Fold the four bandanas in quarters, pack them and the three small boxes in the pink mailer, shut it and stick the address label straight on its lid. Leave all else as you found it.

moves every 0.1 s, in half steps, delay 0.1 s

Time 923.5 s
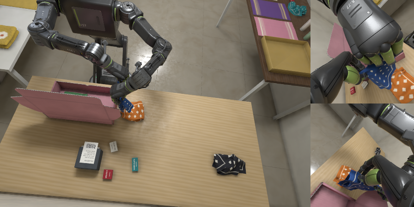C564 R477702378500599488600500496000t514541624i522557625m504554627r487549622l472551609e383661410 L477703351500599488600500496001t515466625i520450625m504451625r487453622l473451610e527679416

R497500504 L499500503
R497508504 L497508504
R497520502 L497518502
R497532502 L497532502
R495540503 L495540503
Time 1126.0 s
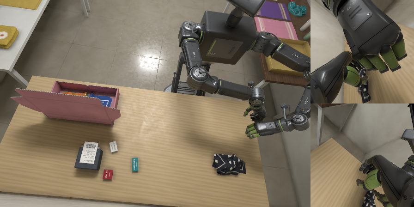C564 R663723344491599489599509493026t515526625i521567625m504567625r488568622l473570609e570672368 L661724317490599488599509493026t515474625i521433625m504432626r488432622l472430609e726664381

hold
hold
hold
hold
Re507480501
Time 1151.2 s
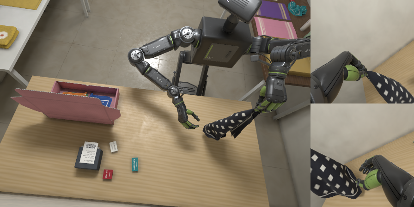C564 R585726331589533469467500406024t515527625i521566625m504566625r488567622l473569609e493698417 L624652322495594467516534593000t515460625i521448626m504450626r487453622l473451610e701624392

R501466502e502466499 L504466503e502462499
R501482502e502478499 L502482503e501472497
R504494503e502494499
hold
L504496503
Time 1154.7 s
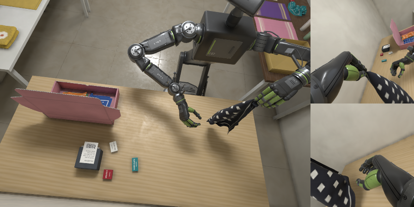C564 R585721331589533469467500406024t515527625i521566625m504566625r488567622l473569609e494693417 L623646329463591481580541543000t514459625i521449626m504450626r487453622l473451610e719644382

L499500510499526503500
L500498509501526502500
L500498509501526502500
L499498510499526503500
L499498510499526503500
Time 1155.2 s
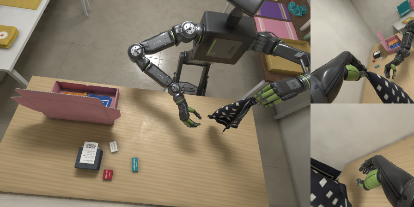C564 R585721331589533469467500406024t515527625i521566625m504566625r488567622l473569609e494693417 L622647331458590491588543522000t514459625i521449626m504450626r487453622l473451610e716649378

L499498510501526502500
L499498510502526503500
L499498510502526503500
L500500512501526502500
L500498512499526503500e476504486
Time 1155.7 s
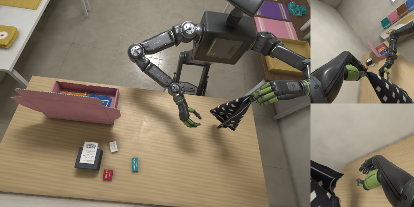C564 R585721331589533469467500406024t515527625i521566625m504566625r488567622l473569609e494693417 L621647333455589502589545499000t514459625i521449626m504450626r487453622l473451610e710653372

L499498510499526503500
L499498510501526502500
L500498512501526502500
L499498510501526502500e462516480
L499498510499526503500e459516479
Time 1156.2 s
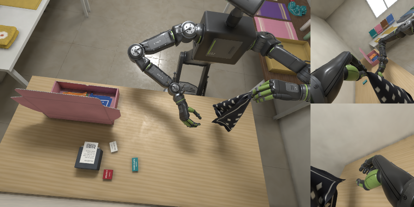C564 R585721331589533469467500406024t515527625i521566625m504566625r488567622l473569609e494693417 L621647336455588513585547478000t514459625i521449626m504449626r487453622l473451610e702655368

L499500510499526503500e458512482
L500498512501526502500e455510484
L498498513501526502500
L498498513501526502500
L501498513501526502500
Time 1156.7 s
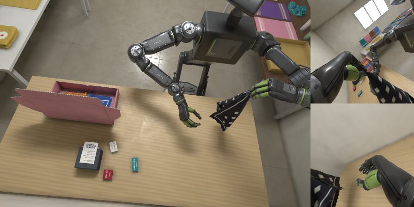C564 R585721331589533469467500406024t515527625i521566625m504566625r488567622l473569609e494693417 L620647338457587523577549459000t513459625i521450626m504449626r487453622l473451610e693657365

L500498512499526503500
L499498510499520503500
L500498509500514500500
hold
L503498505500502500500
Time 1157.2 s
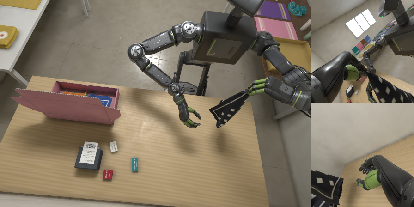C564 R585721331589533469467500406024t515527625i521566625m504566625r488567622l473569609e494693417 L619647341461587532566550444000t513459625i521450626m504449626r487453622l473451610e683656363

hold
hold
hold
hold
hold
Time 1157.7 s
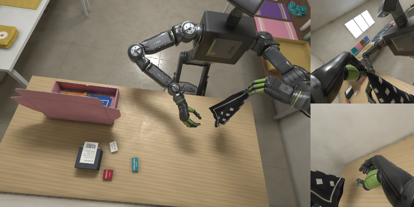C564 R585721331589533469467500406024t515527625i521566625m504566625r488567622l473569609e494693417 L619647341462586532566550444000t513459625i521450626m504449626r487453622l473451610e683656363

L504498503
hold
hold
hold
hold
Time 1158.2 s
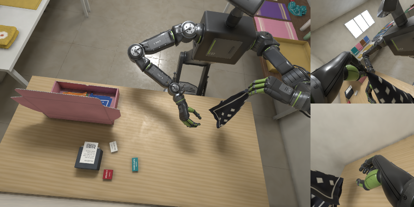C564 R585721331589533469467500406024t515527625i521566625m504566625r488567622l473569609e494693417 L620647341462587532566550444000t513459625i521450626m504449626r487453622l473451610e683656363

hold
hold
hold
hold
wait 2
L504498503500496500500
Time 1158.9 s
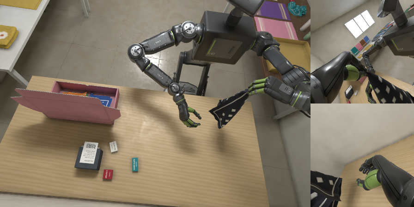C564 R585721331589533469467500406024t515527625i521566625m504566625r488567622l473569609e494693417 L620647341462587532566550444000t513459625i521450626m504449626r487453622l473451610e683656363

L504498503500490500500
L505498502500484500500
L507498501499480498500
L507500501499478498500
L507500501499478498500
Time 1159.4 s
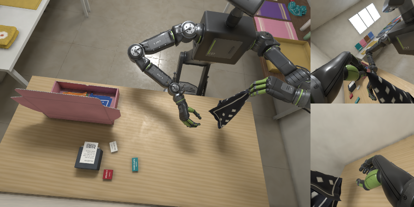C564 R585721331589533469467500406024t515527625i521566625m504566625r488567622l473569609e494693417 L620647340458587526575549455000t513459625i521450626m504449626r487453622l473451610e691658364

L507498501499478498500
L504498500500478500500e539500513
L504498500500478500500
L505496502499478498500
L505498502499478498500
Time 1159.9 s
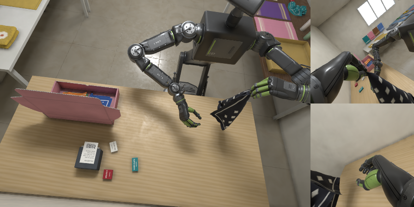C564 R585721331589533469467500406024t515527625i521566625m504566625r488567622l473569609e494693417 L621647339455588516583548471000t514459625i521450626m504449626r487453622l473451610e701658367

L506498499499478498500
L504498500499478498500
L505498502499478498500
L505498502498478501500
L505496502498478501500
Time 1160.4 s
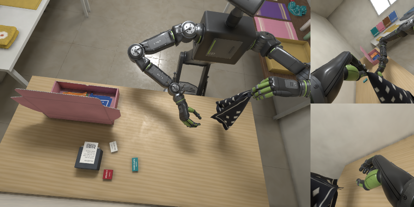C564 R585721331589533469467500406024t515527625i521566625m504566625r488567622l473569609e494693417 L622647338454589506588546489000t514459625i521449626m504449626r487453622l473451610e709658370

L504498500499478498500
L504498500499478498500
L504498500499478498500
L504498500499480498500
L503498501499484498500
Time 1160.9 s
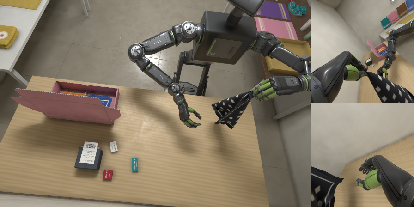C564 R585721331589533469467500406024t515527625i521566625m504566625r488567622l473569609e494693417 L622647337455589497589545506000t514459625i521449626m504449626r487453622l473451610e714657373

L502498503500488500500
L502498503500494500500
hold
hold
hold
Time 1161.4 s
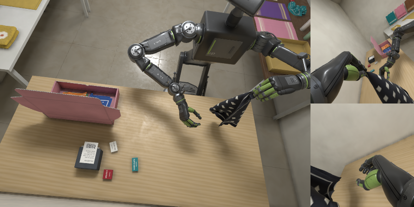C564 R585721331589533469467500406024t515527625i521566625m504566625r488567622l473569609e494693417 L623647337456590494589544512000t514459625i521449626m504449626r487453622l473451610e716656375

hold
hold
hold
hold
hold
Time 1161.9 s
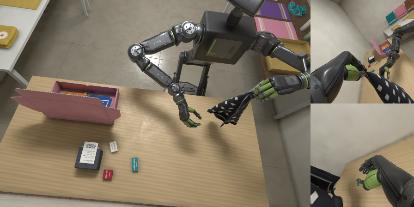C564 R585721331589533469467500406024t515527625i521566625m504566625r488567622l473569609e494693417 L623647337456590494589544512000t514459625i521449626m504449626r487453622l473451610e716656375

hold
hold
R505496497500494500500t500504499i500499500r500499500l500499500
R511494491500488500500t500508498i500497499m500498499
R516494487501484502500t500503499i500499500m500499500e509496479
R521492484501480502500t500498500e510492474 L503498501
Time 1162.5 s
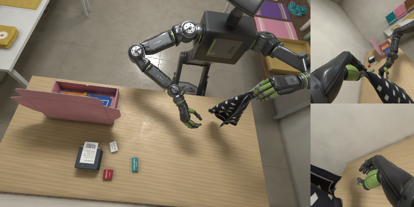C564 R587721330591533474473500404018t515532623i521564625m504565625r488566622l473568609e494692416 L623647337456590494589544512000t514459625i521449626m504449626r487453622l473451610e716656375

R522490481500478500500t500496501e512482468
R520490482500478500500
R520490482500478500500
R520490482500478500500
R520490482500478500500
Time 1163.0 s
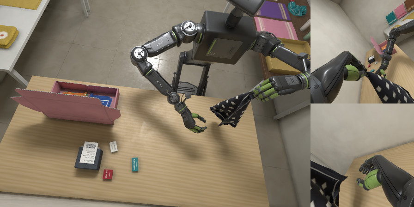C564 R593719325594533494493500400022t515529624i521565625m504565625r488566622l473568609e498687407 L623647337456590494589544512000t514459625i521449626m504449626r487453622l473451610e716656375

R520490482501478502500
R521490484501476502500
R521488484500478500500
R516492487500484500500
R511494491498488501500
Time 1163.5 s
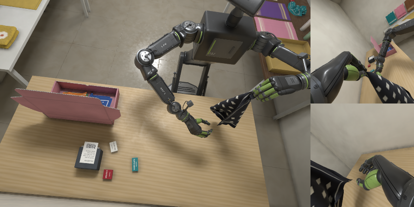C564 R598716321593533514515500401022t515529624i521565625m504565625r488566622l473568609e505679396 L623647337456590494589544512000t514459625i521449626m504449626r487453622l473451610e716656375

hold
hold
hold
hold
hold
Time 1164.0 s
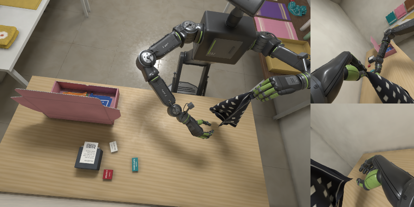C564 R599716320593533517518500402022t515529624i521565625m504565625r488566622l473568609e507678393 L623647337456590494589544512000t514459625i521449626m504449626r487453622l473451610e716656375

hold
hold
hold
hold
hold
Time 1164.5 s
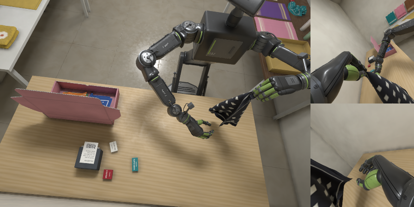C564 R599716320593533517518500402022t515529624i521565625m504565625r488566622l473568609e507678393 L623647337456590494589544512000t514459625i521449626m504449626r487453622l473451610e716656375

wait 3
R508498502500496500500
R516498505500492500500
R523498508500486500500
R526498510500484500500
R529498511500486500500
R529498511500488500500
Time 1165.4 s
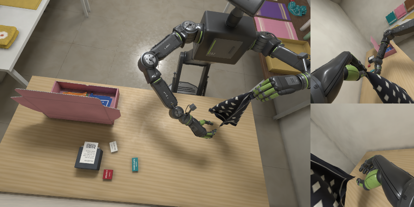C564 R604716322591533527528500404022t515529624i521565625m504565625r488566622l473568609e511677389 L623647337456590494589544512000t514459625i521449626m504449626r487453622l473451610e716656375

R528500514500492500500
R527500515500496500500
R528498517500498500500
R527498515500498500500
R521498513
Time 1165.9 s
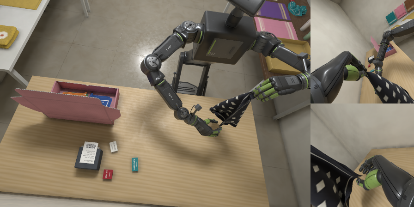C564 R611717325589533532534500406022t515529624i521565625m504565625r488566622l473568609e514677387 L623647337456590494589544512000t514459625i521449626m504449626r487453622l473451610e716656375

R512498509500498500500
R506498506
hold
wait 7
Rt500504500i500496500m500495500r500495500l500496500
hold
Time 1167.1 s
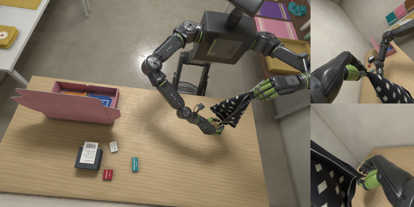C564 R614717327588533533535500406022t515529624i521565625m504565625r488566622l473568609e514677386 L623647337456590494589544512000t514459625i521449626m504449626r487453622l473451610e716656375

Rt500504500i500495500m500495500r500495500l500495500
Rt500504500i500495500m500495500r500495500l500496500
Ri500495500m500495500r500495500l500496500
Rt500504500i500495500m500495500r500495500l500496500
Rt500504500i500495500m500495500r500495500l500496500
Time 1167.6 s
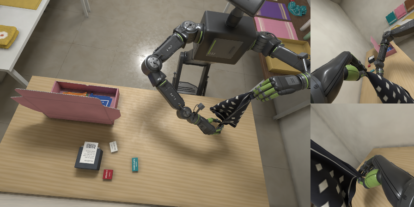C564 R614717327588533533535500406007t515535624i521557625m504557625r488557622l472561609e514677386 L623647337456590494589544512000t514459625i521449626m504449626r487453622l473451610e716656375

Rt500504500i500495500m500495500r500495500l500496500
Rt500504500i500495500m500495500r500495500l500495500
Rt500504500i500494499m500495500r500494500l500495500
Rt500506500i500494499m500494500l500495500
Rl500495500
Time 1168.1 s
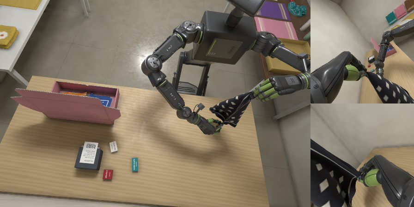C564 R614717327588533533535500406000t515537625i522552626m504551626r488549622l472553609e514677386 L623647337456590494589544512000t514459625i521449626m504449626r487453622l473451610e716656375

Rt500510497i499494498m501496498
Rt501518494i498491496m501494496
Rt501523492i498488496m501492496
hold
hold
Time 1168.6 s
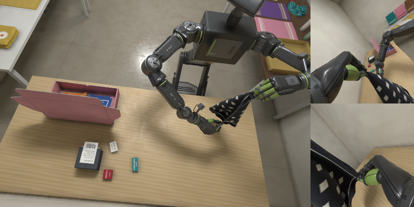C564 R614717327588533533535500406000t515537626i521550626m504549626r488547622l472549609e514677386 L623647337456590494589544512000t514459625i521449626m504449626r487453622l473451610e716656375

hold
hold
hold
hold
hold
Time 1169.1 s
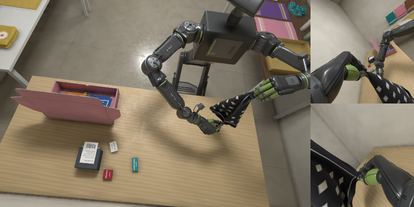C564 R614717327588533533535500406000t516539626i522552626m503548626r488547622l472549609e514677386 L623647337456590494589544512000t514459625i521449626m504449626r487453622l473451610e716656375

hold
hold
hold
hold
hold
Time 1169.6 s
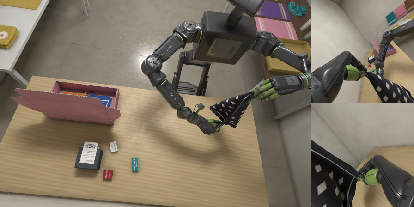C564 R614717327588533533535500406000t516539626i522552626m503548626r488547622l472549609e514677386 L623647337456590494589544512000t514459625i521449626m504449626r487453622l473451610e716656375

hold
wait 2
R496496505500506500500 L502498503500498500500
R492496507500512500500 L504498503500494500500
R491496509498516501500 L504498503500492500500
R490496510498520501500 L504500503499492498500
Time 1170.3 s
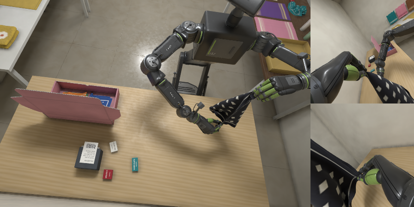C564 R613717327590533528529500404000t516539626i522552626m503548626r488547622l472549609e511678389 L623647337456590493588544515000t514459625i521449626m504449626r487453622l473451610e718656376

R489496509500522500500 L505500502499490498500
R487496510500522500500 L507502501500490500500
R487494510500524500500 L509502500500490500500
R489492509500524500500 L509502500502490499500e510492510
R489492509499522498500 L508502502502490499500
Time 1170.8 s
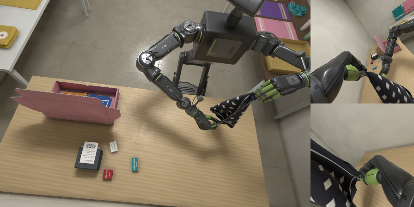C564 R609716328594534508508500400000t516539626i522552626m503547626r488547622l472549609e505682396 L625648336458590489587544523000t514459625i521449626m504449626r487453622l473451610e721655379

R487492510499522498500 L508502502500490500500
R487492510500522500500 L507502501500490500500
R489490509500522500500 L509502500499490498500
R488490507500524500500 L511502499499492498500
R487490510499524498500 L509502500500492500500
